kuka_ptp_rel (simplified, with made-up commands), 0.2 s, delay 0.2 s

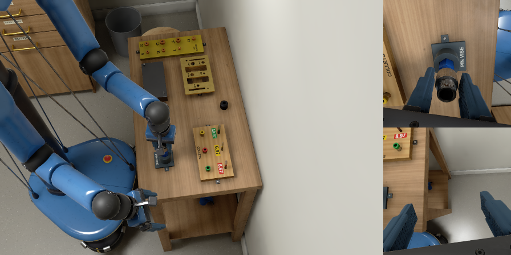R joints 29 2 109 28 -92 134, 500 -327 164, 47 27 -84, 42 -91 -6, 94. L joints -36 21 79 0 -100 126, 473 -70 105, 0 0 -100, -100 0 0, 37. Torso joints 788. Base. Camera 693 -716 1398, -9 49 -87, 99 14 -2

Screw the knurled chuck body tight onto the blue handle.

L: GRIP(0.0)
